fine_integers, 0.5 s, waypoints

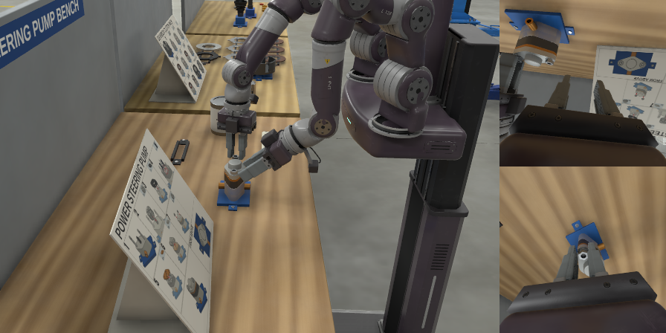R 449 71 105, 0 1 -100, -96 28 0, 22. L 413 247 148, 75 -13 -65, 17 99 0, 45. Base. Camera 394 1339 729, 1 -89 -46, -100 -3 2
44870,7052,10527,-18791,25074,171,2213,41339,24694,14843,1926,22708,-934,4549,0,0,0

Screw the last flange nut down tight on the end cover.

45617,7237,10585,-29166,11470,-52,2213,41333,24709,14839,1930,22710,-923,4549,-2,8,-2
